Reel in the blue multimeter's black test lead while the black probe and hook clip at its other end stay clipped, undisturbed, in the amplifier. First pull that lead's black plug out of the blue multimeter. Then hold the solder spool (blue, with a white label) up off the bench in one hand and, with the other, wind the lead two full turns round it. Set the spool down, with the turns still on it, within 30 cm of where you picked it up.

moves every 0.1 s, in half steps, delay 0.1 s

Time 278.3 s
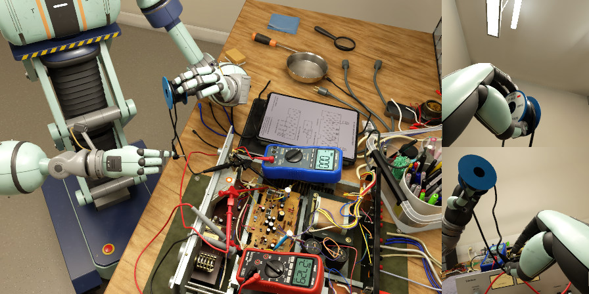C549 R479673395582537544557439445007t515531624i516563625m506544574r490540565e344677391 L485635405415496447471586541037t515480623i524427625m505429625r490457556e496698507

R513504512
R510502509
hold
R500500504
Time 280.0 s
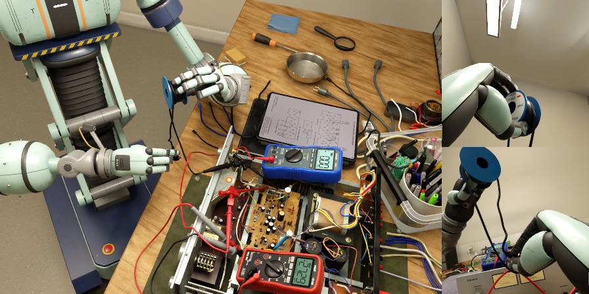C549 R482674397582537544557439445000t514537624i516554625m507544570r490540562e347678392 L485635405415496447471586541037t515480623i524427625m505429625r490457556e496698507

hold
Rt506532484m500500497r500501497
R500498504
hold
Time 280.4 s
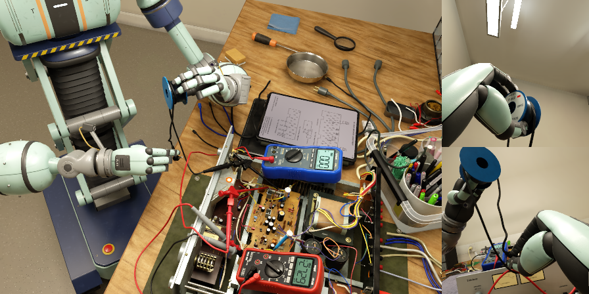C549 R482674397582537544557439445000t514538624i516554625m507544566r490541559e347678392 L485635405415496447471586541037t515480623i524427625m505429625r490457556e496698507

Rm500500497r500501498
hold
hold
Rm500501499r500501499
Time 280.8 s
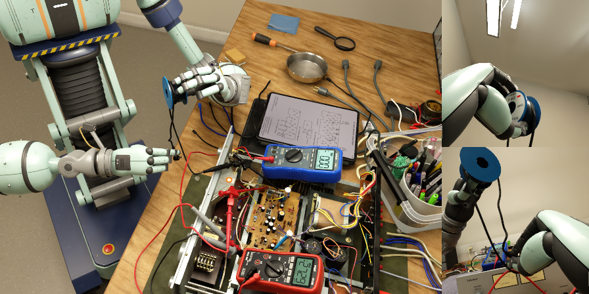C549 R482674397582537544557439445000t515538624i516554625m507545563r490543556e347678392 L485635405415496447471586541037t515480623i524427625m505429625r490457556e496698507

hold
R498498505
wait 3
R486498508504502505500
R471496514506506510500 L500498504501498502500
R466492529507512519500 L501498508
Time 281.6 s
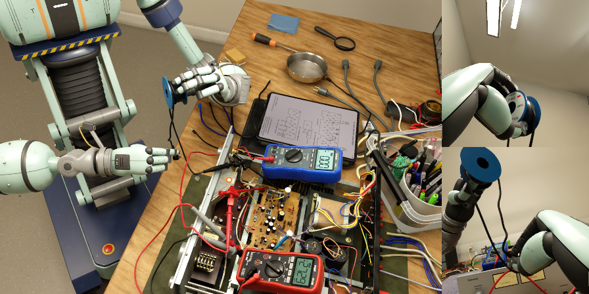C549 R481674397581538544558441444000t515538624i516554625m507545563r490543556e346678392 L485635405415496447471586541037t515480623i524427625m505429625r490457556e496698507

R467488541510518524500e488514513 L501496508503500501500
R471484546510520526500e501518514 L503496507505500502500
R476482548511518528500 L505496507508500503500
R480480547511518528500 L503498507508500503500
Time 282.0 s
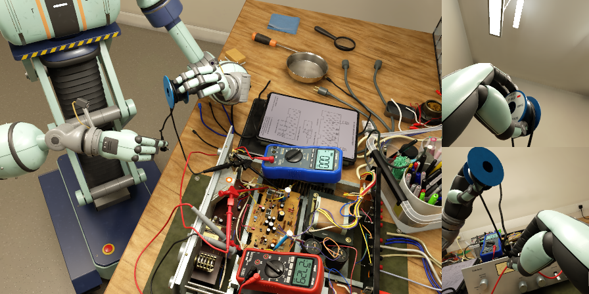C549 R473672405579550536559457432000t515538624i516554625m507545563r490543556e342682396 L486635406416496447469584544037t515480623i524427625m505429625r490457556e498698509

R481476544510520526500t507533484 L503496507510500504500
R483472543510520526500 L503498507511500506500
R487470542511518528500 L506496509511500506500
R490470540512518530500 L503496507513500506500
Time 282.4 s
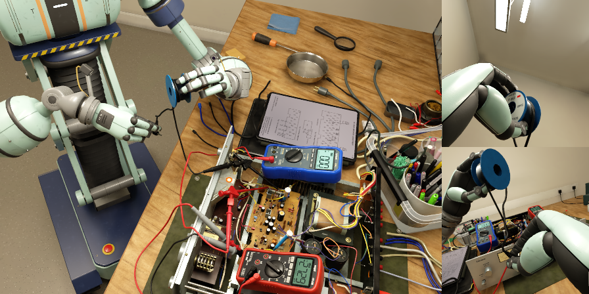C549 R470668413573561531555473421000t515538624i516554625m507545563r490543556e349682396 L486635407416497447466580550037t515480623i524427625m505429625r490457556e500696512

R492468540511520528500 L505498507515500505500
R491464538511520528500 L505498507516500507500
R493462537509518529500e590446484 L504496509516500507500
R495454536507514523500e578422473 L504496509520500507500
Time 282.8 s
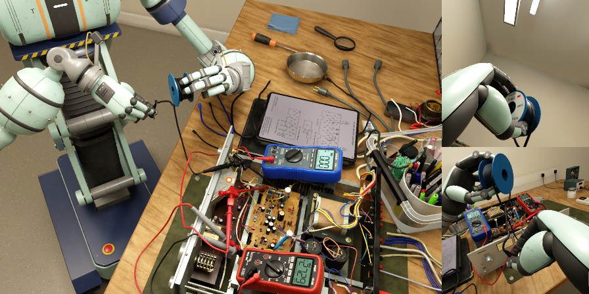C549 R467661422562573527546493412000t516538624i516554625m507545563r490543556e374673392 L488635408415499447462571559037t515480623i524427625m505429625r490457556e507691519

R499448535505512517500e564410470 L506496509523500510500
R504438531e549404472 L506496510527500513500
R508430527501502504500e535400473 L506496510531500513500
R512426519e517400472 L508496510530500512500
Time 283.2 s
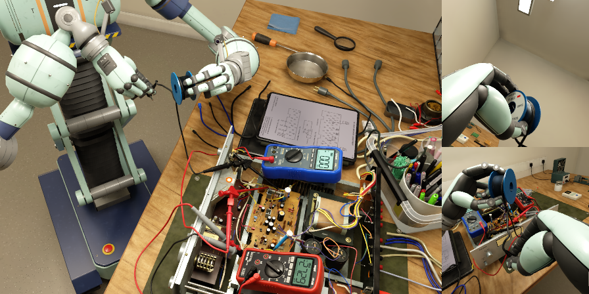C549 R467649428557579525540500408000t516538624i516554625m507545563r490543556e387652387 L489635409415503447457555571037t515480623i524427625m505429625r490457556e518678529

R517424510e508400477 L509494512529500512500
R520424496e494406479 L507496512526500511500
R519426484e479408480 L506498510523498508500
R519432471e464414480 L503496507516498507500e517466493
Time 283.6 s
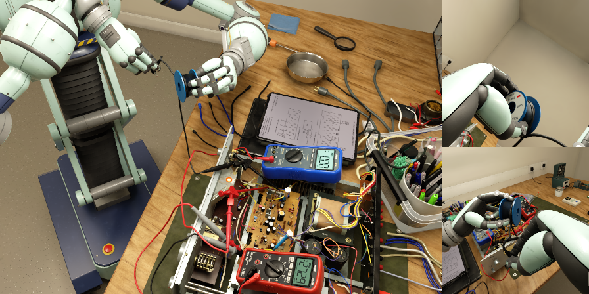C549 R472633429556579525540501408000t517538624i516554625m507545563r490543556e389628383 L491635410415506448453535581037t515480623i524427625m505429625r490457556e527661536

R520440458e456424481 L500496506508500503500e510484487
R522450448e458446487
R525458445e470476490 L501498504500500500500
R523474454e484502493
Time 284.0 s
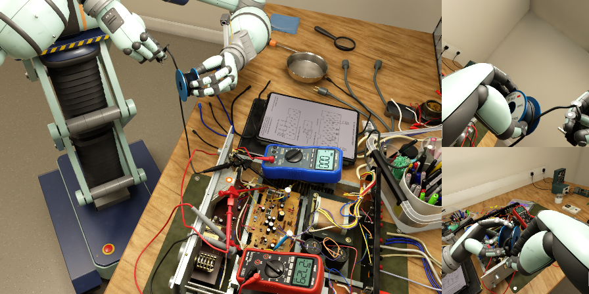C549 R476622421556579525540501408000t517538624i516554625m507545563r490543556e383615381 L492635411415507448452529583037t515480623i524427625m505429625r490457556e528658537

R515488468t504533483i506472485e489512494 L500498506
R507496484
R499498498
hold
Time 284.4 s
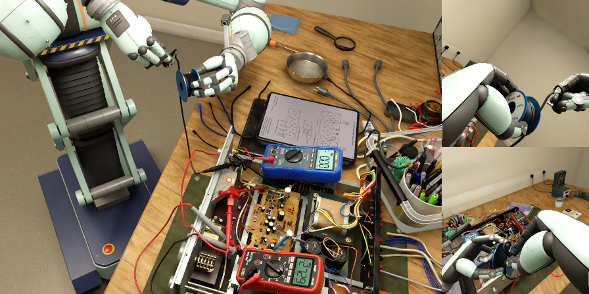C549 R480619413556579526540501409000t516538624i516554625m507545563r490543556e381614381 L492635411415507448452529583037t515480623i524427625m505429625r490457556e528658537

hold
hold
hold
hold
L498498505e497520477
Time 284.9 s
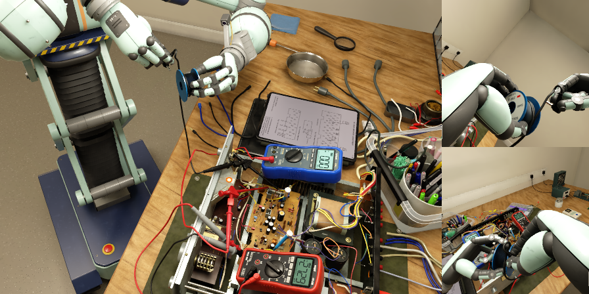C549 R480619413556579525540501409000t516538624i516554625m507545563r490543556e381614381 L492635411415507448452529583037t515480623i524427625m505429625r490457556e528658537

Le492532475
Le490536474
R498498505 L500498506e488538475
R493504514 L495508515e483540485
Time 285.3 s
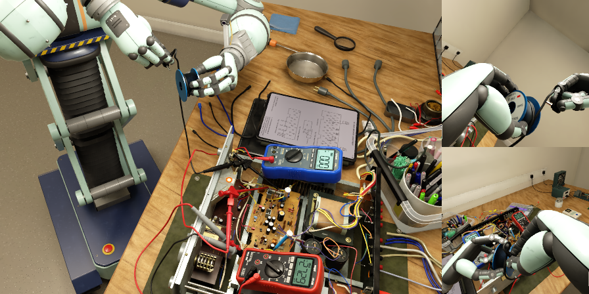C549 R480619413556579525540501409000t516538624i516554625m507545563r490543556e381614381 L491635411415507448452529583037t515480623i524427625m505429625r490457556e527661536

R487514527499502498500 L486518525e480536499
R477528539 L475532540e474536517
R470542549 L469544553
R470552549 L468556556
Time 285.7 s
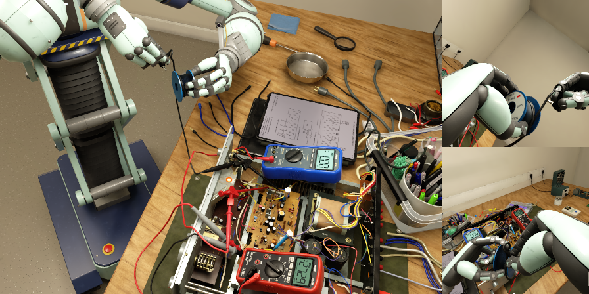C549 R476625420557578525539500408000t516538624i516554625m507545563r490543556e382617380 L487642418415507448452529583037t515480623i524427625m505429625r490457556e520669543

R472556543 L471560550
R476564537 L475566545
R478568532 L477568539501502497500
R479570530499500503500 L478572537502502495500
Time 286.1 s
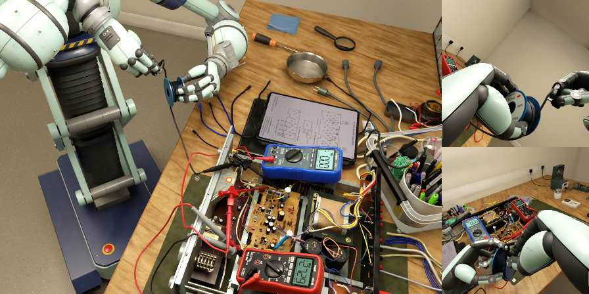C549 R471637427557578524539500408000t516538624i516554625m507545563r490543556e382622380 L482654426415507448452529583037t515480623i524427625m505429625r490457556e510678551

R481572527 L480574532504500494500
R484574519 L486574525505500491500e465526505
R487576510500502500500 L491576516506502487500e480520497
R488572503 L497568510507502480500e503504492
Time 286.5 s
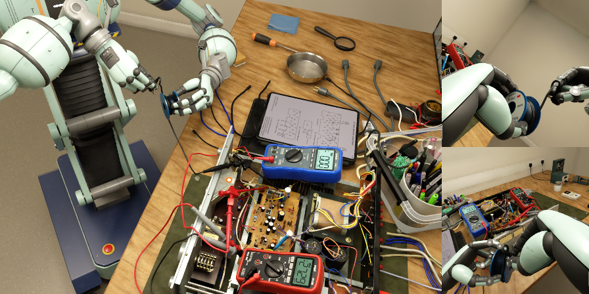C549 R467654431557579524539500408000t516538624i516554625m507545563r490543556e383631380 L479671432415514448454529584037t515480623i524427625m505429625r490457556e497686558

R488562498499502503500 L500556504511500474500e529484491
R488550498499504503500 L503542503512500471500e548468490
R489542500 L503534503512500470500e559460485
R491538499500502500500 L503528503513500469500
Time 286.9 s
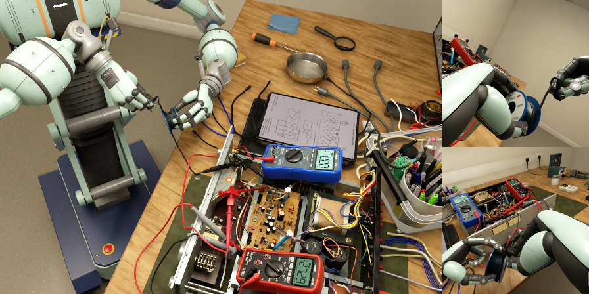C549 R465667430556579522537500407000t516538624i516554625m507545563r490543556e380640381 L479684432420533451460531586037t515480623i524427625m505429625r490457556e499683560

R492538497499502503500 L501526504514500471500
R492536497499504503500 L503524503512500470500
R493536498 L503522503510500472500
R496528500 L501516504510500477500
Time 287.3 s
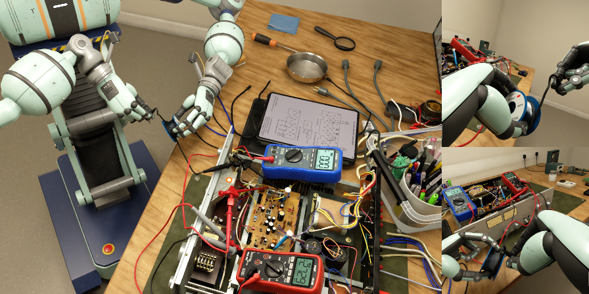C549 R464677429556580521535500406000t516538624i516554625m507545563r490543556e377646381 L480692432431557456468530590037t515479623i524427625m505429625r490457556e514666558

R496518501500502500500 L501510504506500483500e518494476
R496510501 L501502504503500490500e507508480
hold
hold
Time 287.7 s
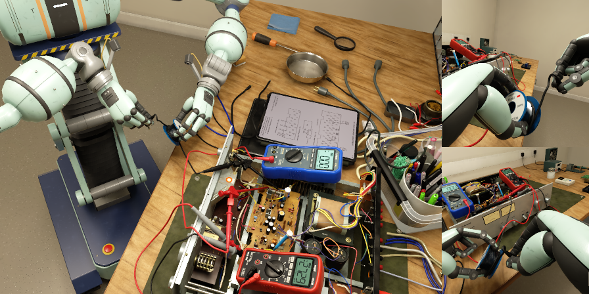C549 R464680428556580521534500406000t516538624i516554625m507545563r490543556e376648381 L481693432436564458470530591037t515479623i524427625m505429625r490457556e517663557

R500496504
R500498504498500501500 L498498505502498499500
R499502503 L498502505502498495500
R498508501 L500506504504498488500
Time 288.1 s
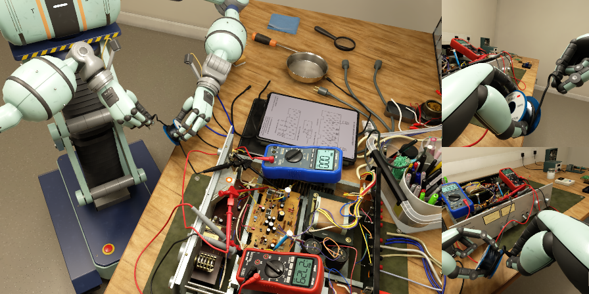C549 R464680428556581520534500406000t516538624i516554625m507545563r490543556e376648381 L480694432437565458470530591037t515479623i524427625m505429625r490457556e516665557

R497518499499502503500 L503510503509500479500
R497528497499504503500 L504512500511500474500
R499532496 L504512499512500471500
R502532495500502500500 L503514497512498471500
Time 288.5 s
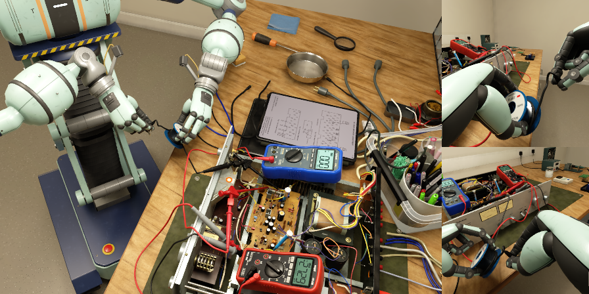C549 R464684427555581519533500405000t516538624i516554625m507545563r490543556e376650382 L482697432448577463475528593037t515479623i524427625m505429625r490457556e515668556

R502530495498504501500 L503512497512498470500
R505530496 L503512497513500469500
R507532497499502503500 L505512496514500471500
R507532495 L506512493512500471500
